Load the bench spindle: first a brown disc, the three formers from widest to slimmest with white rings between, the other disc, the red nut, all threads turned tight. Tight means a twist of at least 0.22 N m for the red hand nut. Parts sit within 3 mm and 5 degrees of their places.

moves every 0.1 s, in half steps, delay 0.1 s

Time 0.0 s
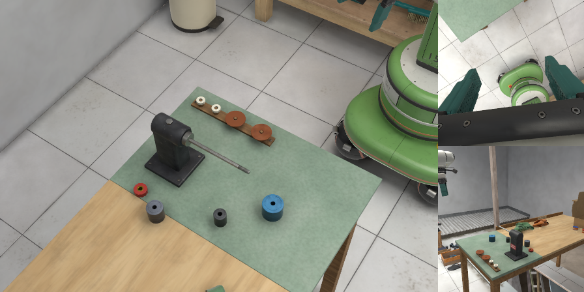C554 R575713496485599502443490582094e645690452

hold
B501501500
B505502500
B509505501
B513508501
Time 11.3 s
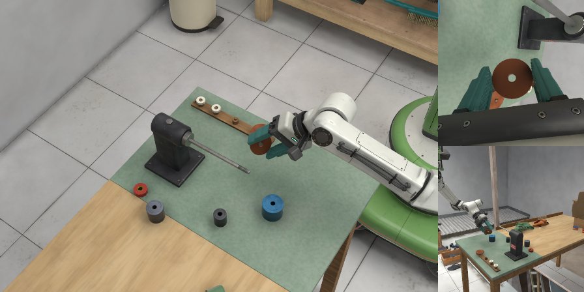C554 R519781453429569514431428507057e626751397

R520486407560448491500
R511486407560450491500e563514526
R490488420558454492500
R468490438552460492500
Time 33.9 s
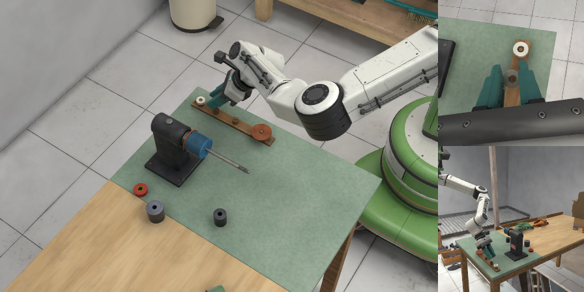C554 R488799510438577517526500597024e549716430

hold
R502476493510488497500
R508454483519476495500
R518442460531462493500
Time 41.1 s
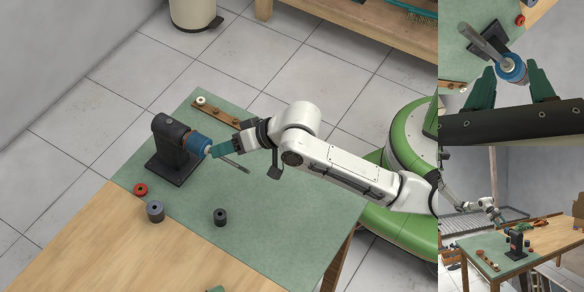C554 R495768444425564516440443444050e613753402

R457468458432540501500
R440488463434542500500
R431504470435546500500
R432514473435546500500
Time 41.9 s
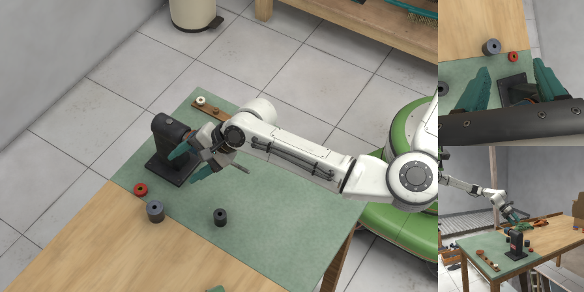C554 R471768431429571498440441554062e584716387

R444548485440552494500
R448556486442552494500
R457562489446548494500
R469562494453542495500
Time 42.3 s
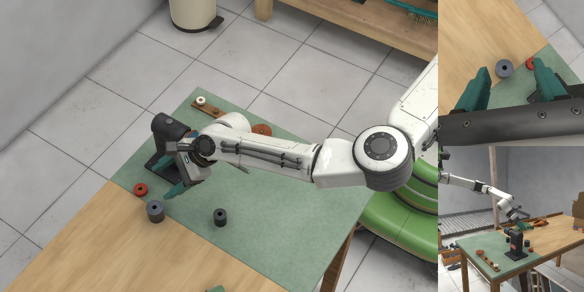C554 R459778428431572493466475591062e570707394

R484554496463532494500
R493542498474524497500
R498522499487512497500
R500508500496504499500
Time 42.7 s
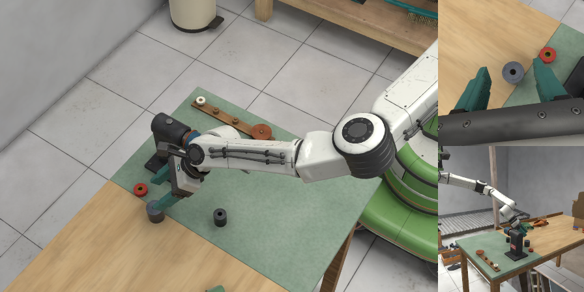C554 R456789427431572491486500599062e563707401

hold
hold
R500502500500500500495
R494518500
R487536499
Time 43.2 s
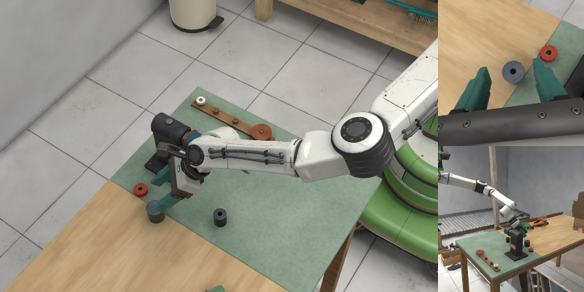C554 R456789427431572491487500599062e562707402

R481554499
R478560496
R482546497
R489524499
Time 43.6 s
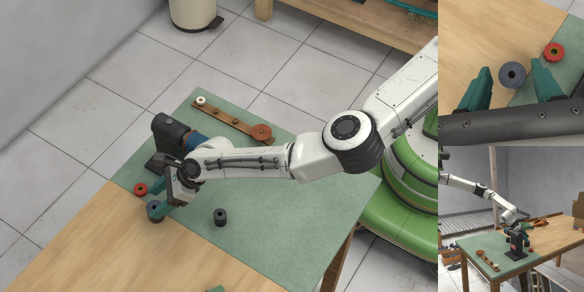C554 R452800426432572491487501599057e559714409

R496508499
R500502500
hold
R500500500502500499460
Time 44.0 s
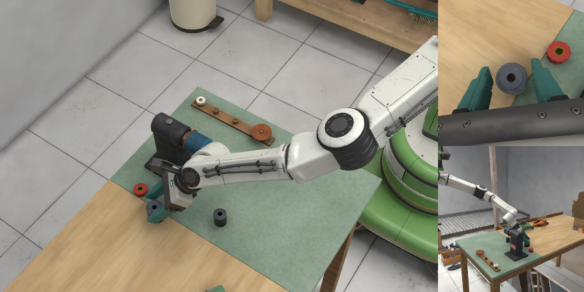C554 R451803426431572491487500599057e558716412

R500500500502498499460
R500500500500500500460
R501498502
hold
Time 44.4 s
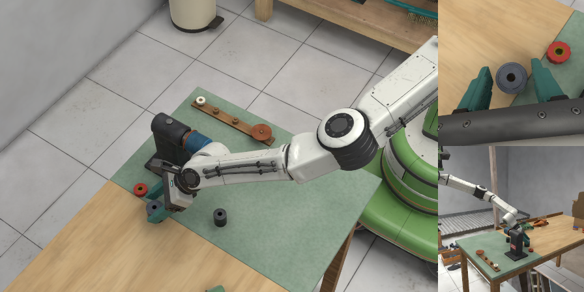C554 R451803426432572491487500599057e558716412

R500498500500500500460
R500500500500500500490
R500500500500500500490
R500498500500500500490
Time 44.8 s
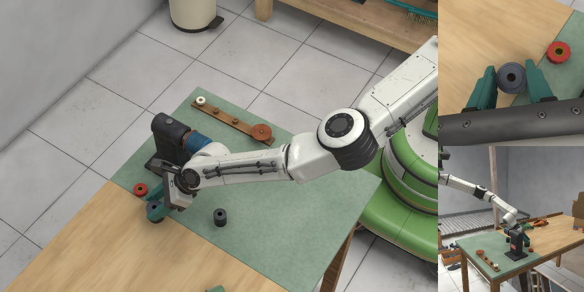C554 R451803426431572491487500599042e558716412

R500488500
R502476499
R500468500e500474485
R501468502
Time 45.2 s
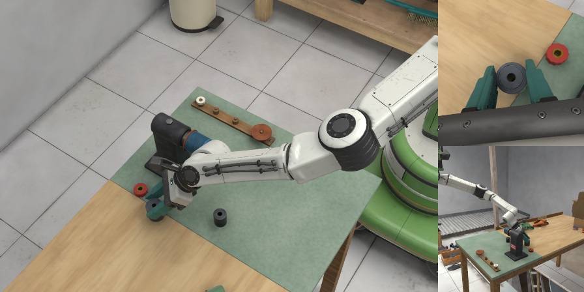C554 R451800426432572491487500599042e558715410

R501480502
hold
hold
R508478500511490503500
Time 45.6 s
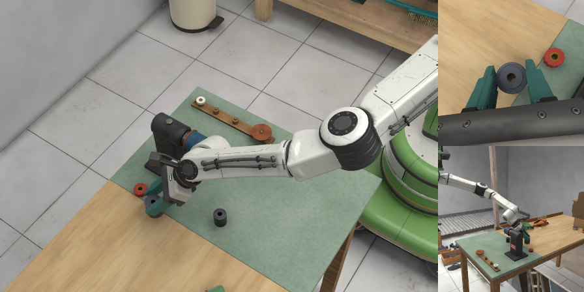C554 R451797426432572491487500599042e558711409

R520454498524480504500
R542438494539468506500
R564434492552460506500
R583436491560452506500
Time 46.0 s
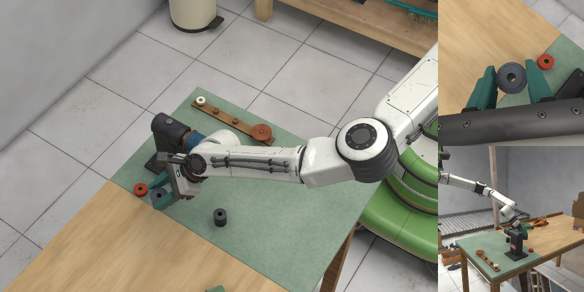C554 R457787426431572494470479593042e564710400

R591442491566448504500
R595452492569448503500
R595460492569448503500
R596466494569448501500
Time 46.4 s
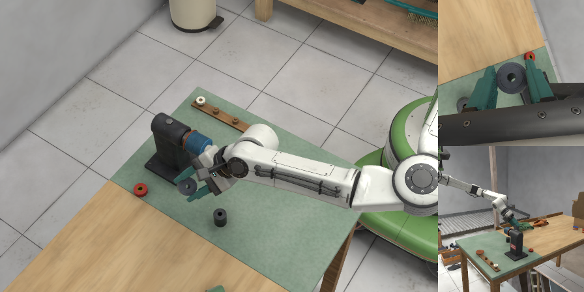C554 R476776423429570502443440556042e587716385

R596470494570448499500
R598476495572448496500
R601480496571448494500
R603486498571450493500e621566532
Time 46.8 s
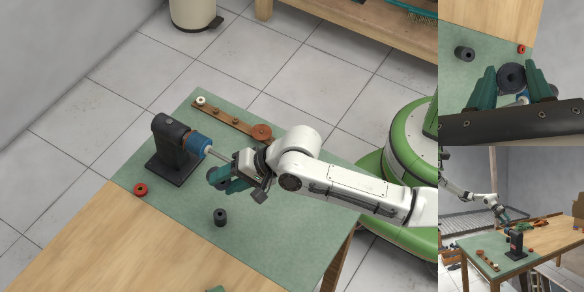C554 R497770422427568510432427496042e613731383

R606496501570452491500e621564545
R598518510568454489500e613568562
R580536519560460491500
R541546526548470493500
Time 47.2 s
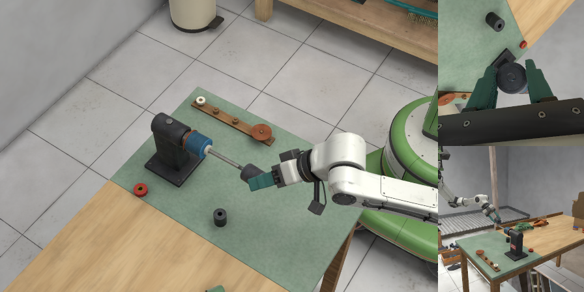C554 R518770422426566517439447441042e638746392

R507544525533480493500
R492530517517490495500
R495512505506496498500
hold
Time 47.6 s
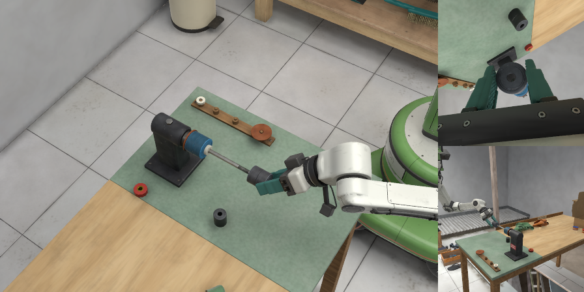C554 R521778426426564521446463424042e645754403

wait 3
R502498499
R501498498
hold
hold
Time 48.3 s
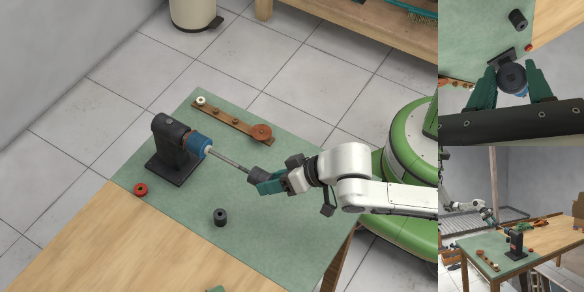C554 R521778426426564520446463424042e645754403

hold
R499500502
R497500503
R493498506
R491498507
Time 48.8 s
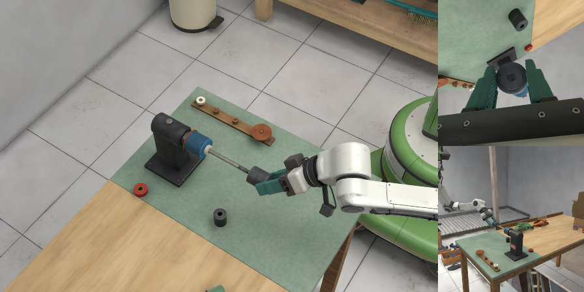C554 R520778426426564520446463424042e644754403

R491500507
R493500506
hold
hold
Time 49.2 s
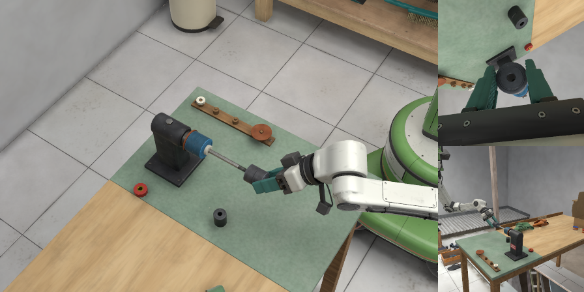C554 R519778428426564520446463424042e643755403

hold
R497500503
R491500507
R484500511
R479498514
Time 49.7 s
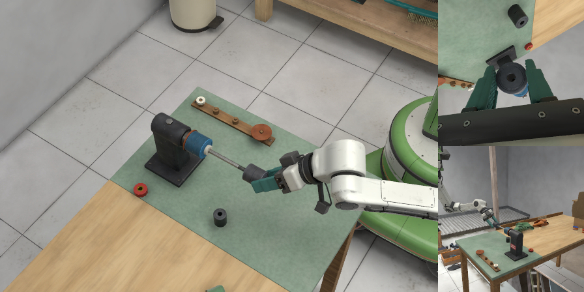C554 R518778428426564521446463424042e641755403

R474498518
R467500524
R457500531
R448498537
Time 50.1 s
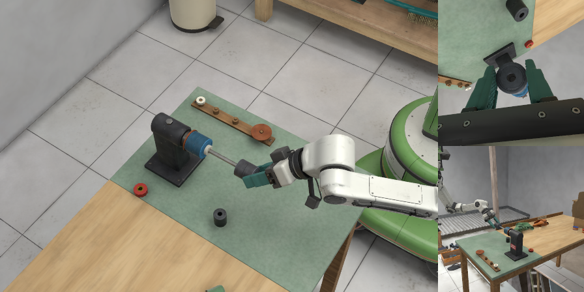C554 R512778432426565520446463424042e635757404

R441498542
R440500544
R450500537
R467498524
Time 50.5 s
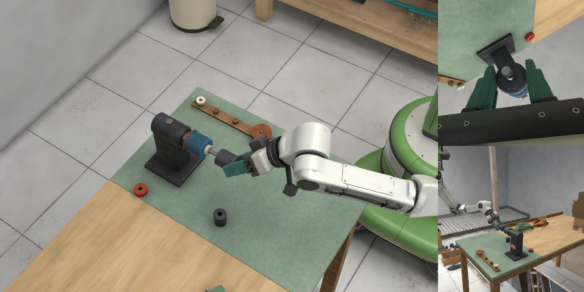C554 R500778440426565521446463424042e621758407

R483498513
R493498504
hold
hold
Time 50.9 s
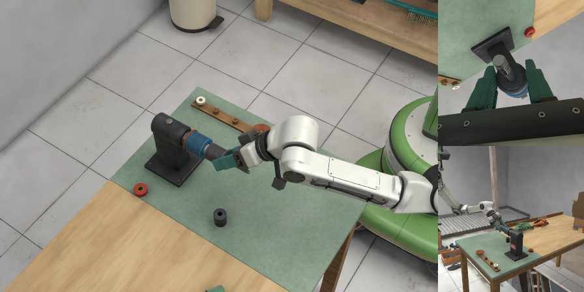C554 R496778444427565520446463424042e616758408

R500500500
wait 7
R500500500500500500519
hold
hold
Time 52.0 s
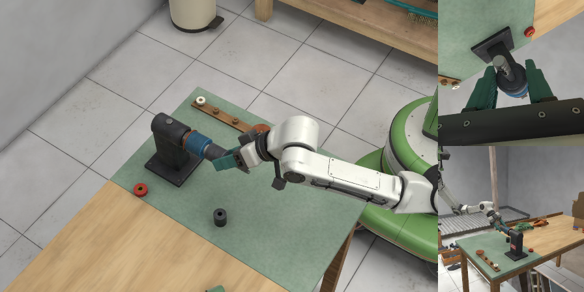C554 R496778444426564520446463424042e616758408

hold
hold
hold
R504494499
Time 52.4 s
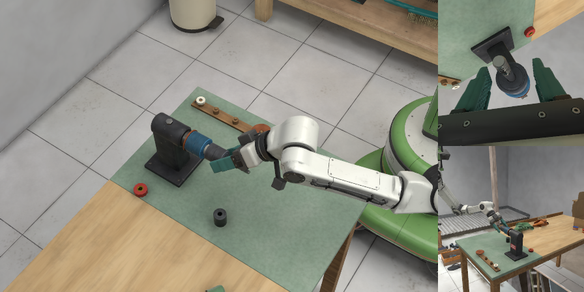C554 R496778444426564520446463424061e616758408

R516480498496504501500
R528466504486512502483
R528458532469526507500
R517458562453540509500
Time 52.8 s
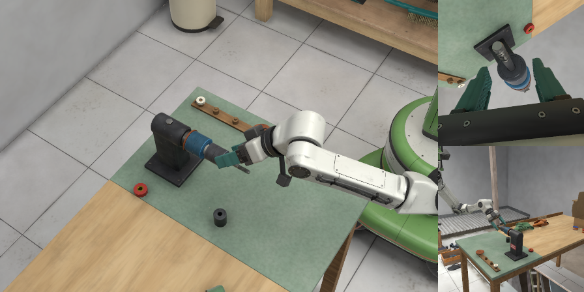C554 R499773444427565520443457430061e618757406

R501474585443552512500
R489492594439556511500
R481504595437558514500
R480508591437558514500
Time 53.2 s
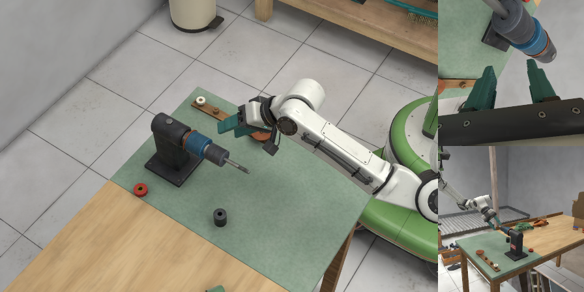C554 R499769462429567520430432480044e606748399

R479514587439558513500
R476516586439558513500
R476518584439560511500
R475520582439560511500
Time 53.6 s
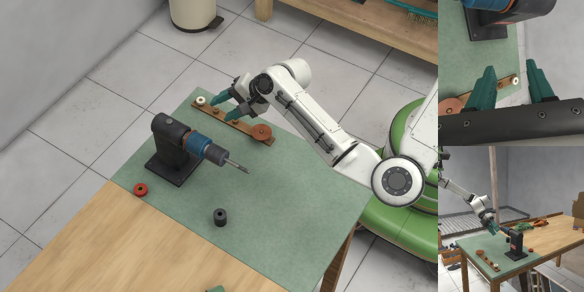C554 R494772481430569519442430541044e584735399

R475524582441560512500
R475526582441562512500
R474532584441562511500
R471536583443560510500
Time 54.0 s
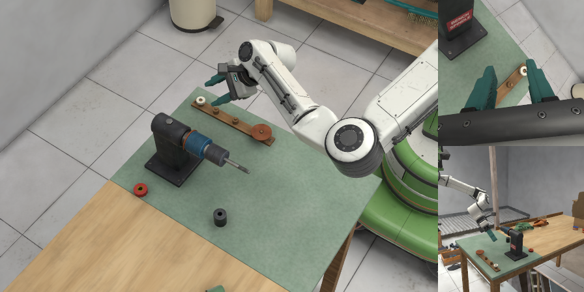C554 R489777498433572518477456587044e562720410

R474542578449558510500
R477546567455552509500
R484546548464540506500
R492540529474528505500
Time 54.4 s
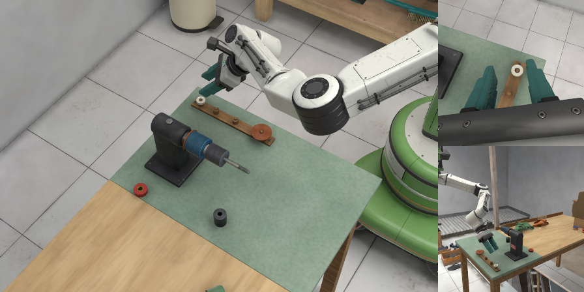C554 R483787514435574518517491598044e547711429

R497524511487514504500
hold
hold
R499502498501500498495
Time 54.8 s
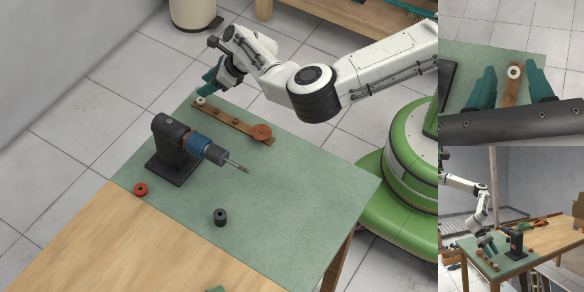C554 R482791516435574517526500597044e544710436

R494518502
R487536504500500500500
R481554505
R479562506
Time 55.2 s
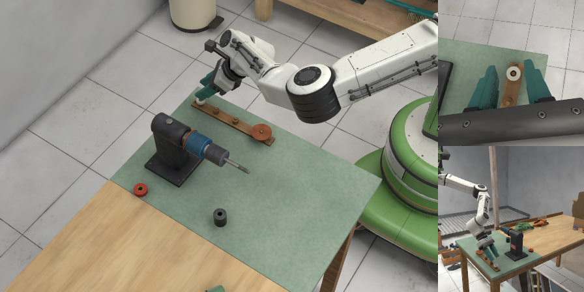C554 R480796517436574517526500597039e545712437

R485548504
R490524503
R496508499
hold
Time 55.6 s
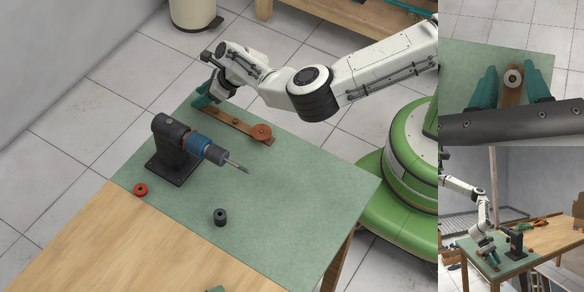C554 R477805517435574517526500597039e546718443

hold
R501498502500500500461
hold
hold
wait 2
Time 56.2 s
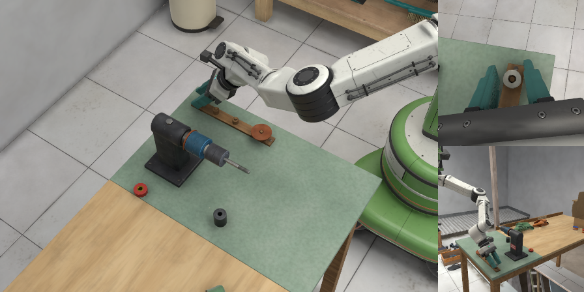C554 R477805518436574518526500597033e546718443

hold
R500498500
R500488500
R500476500
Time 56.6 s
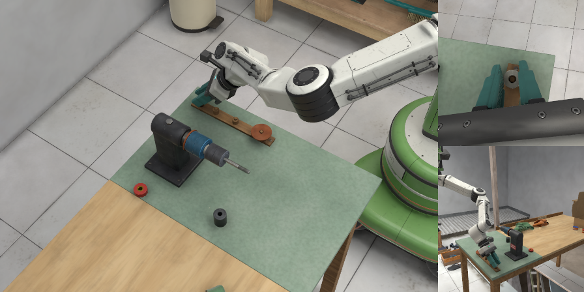C554 R477805518436574518526500597024e546718443

R500470500
R500470500
R500480500
R499492498
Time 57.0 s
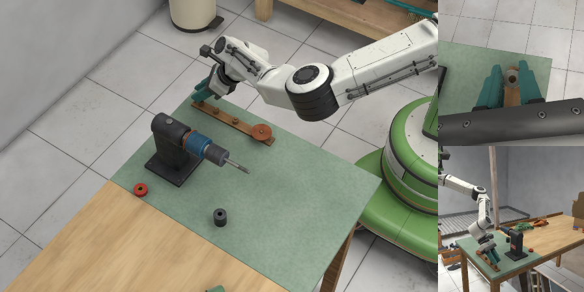C554 R477800518436574518526500597024e545715441

hold
hold
hold
R510488485508490498500
R523476464517480495500
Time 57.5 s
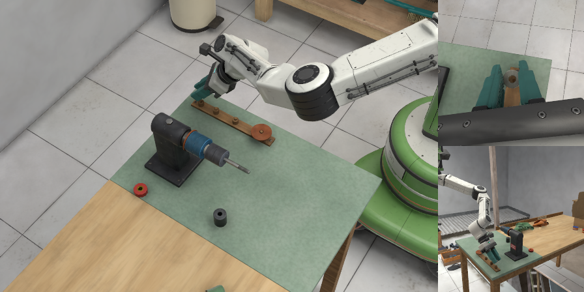C554 R477799517436574518526500597024e545714441

R538472437531466491500e533512412
R549472417540454489500
R556474403549444488500
R559476398554438487500
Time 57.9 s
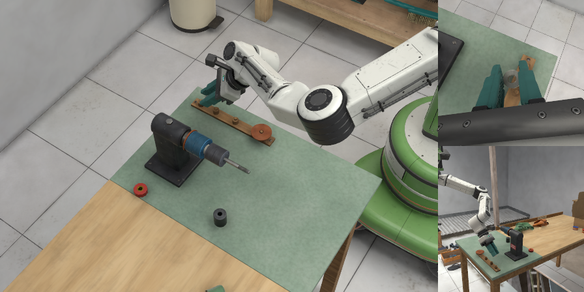C554 R485793505436574518502479598024e552717424

R557478399556436486500
R555480401556436486500
R552482404556436486500
R552484404556438486500
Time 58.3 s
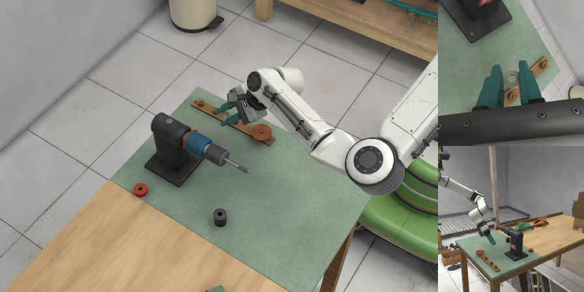C554 R497788484435574518458445572024e575730402

R549484403556438486500
R549484403556438486500
R549484403559438488500
R548482399559440489500
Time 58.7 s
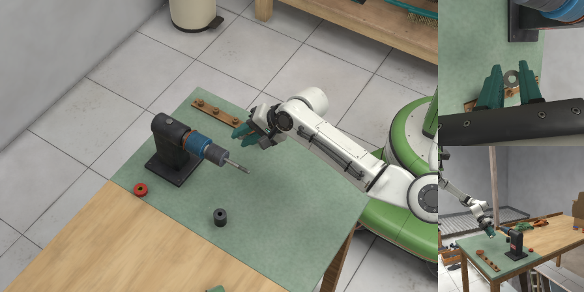C554 R508785463434572518430431518024e605741393

R547482393559440489500
R544482390559442489500
R532480393558448492500
R513480405551456496500
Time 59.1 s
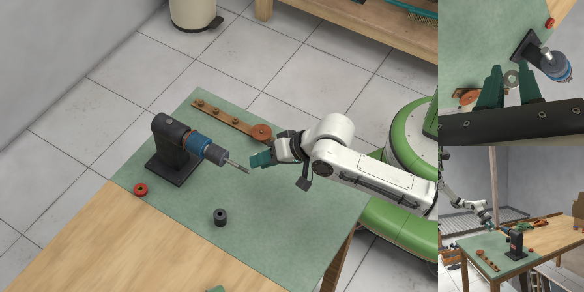C554 R518781441430569520431443457024e633747393

R485486448540468501500
R465492493528478504500
R470498511515488502500
R488500508504496501500
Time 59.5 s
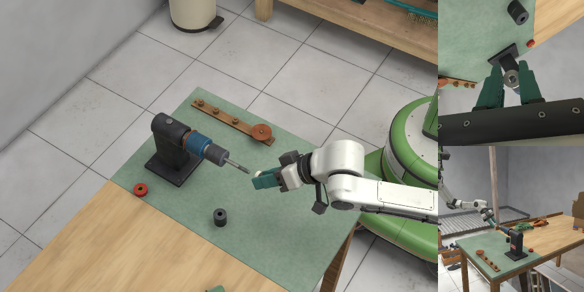C554 R516778430425563522445462426024e640750397

hold
hold
hold
R497498503
R493498504
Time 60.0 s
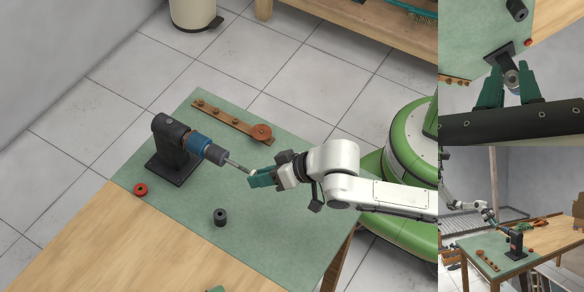C554 R515778430425562522447463424024e639751398

R491498507
R491500507
R491500507
hold
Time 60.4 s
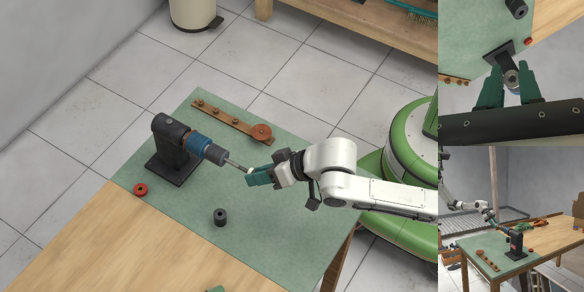C554 R513778431425562522447463424024e637752398

hold
hold
R497500503
R491500507
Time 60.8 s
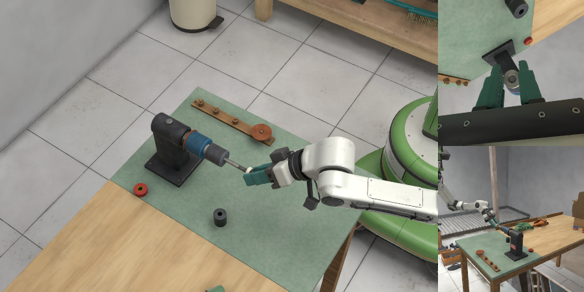C554 R512778432425562522447463424024e636752398

R481500514
R472498520
R464498527
R459500530
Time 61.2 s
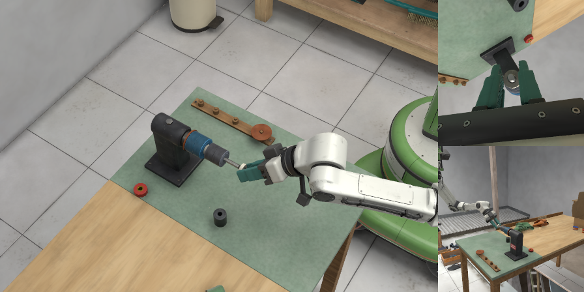C554 R508778435425562522447463424024e632753399

R461500530
R465498524
R478500517
R490500509
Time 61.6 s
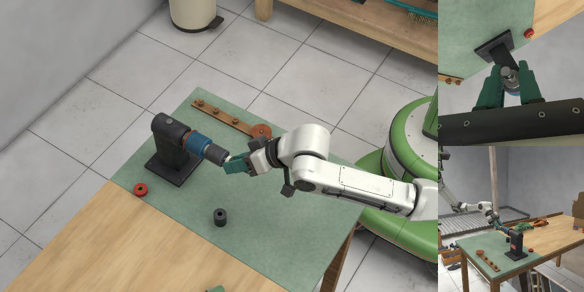C554 R500778441425562522447463424024e622755402

hold
R498498501
hold
hold
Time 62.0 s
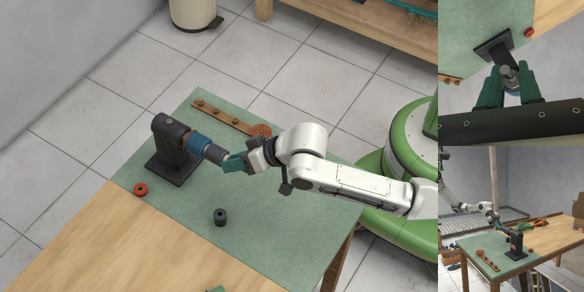C554 R499778441425562522447463424024e621755402

R500500500
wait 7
R500500500500500500519
hold
hold
hold
hold
hold
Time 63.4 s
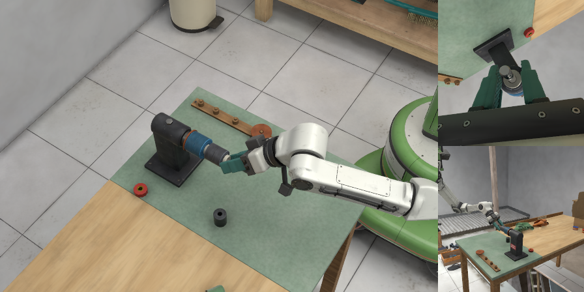C554 R499778441425562522447463424035e621755402

R504496499498500501500
R515484496494504502500
R527472492487512504500
R534464488469526507500
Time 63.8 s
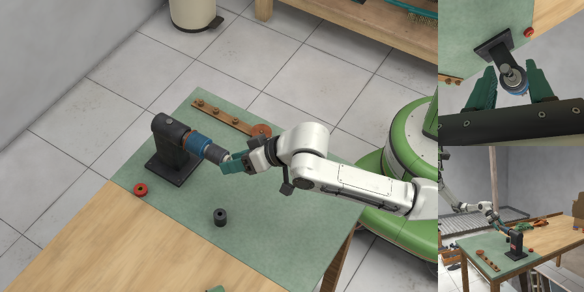C554 R501777441425562522446461425043e622754401

R537460485451540510508
R536460481441550511500
R533462476437554512500
R522472467435556514500
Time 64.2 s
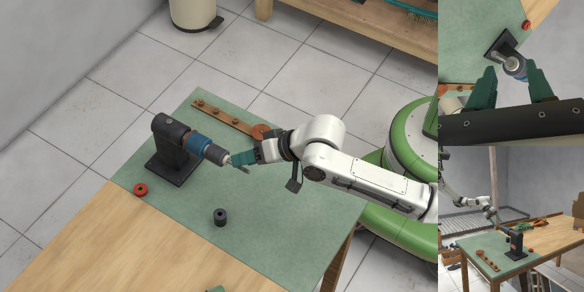C554 R508769437426564521434438457043e625741388

R508488460437556514500
R491508461437556514500
R478524467437558514500
R473532472438558515500
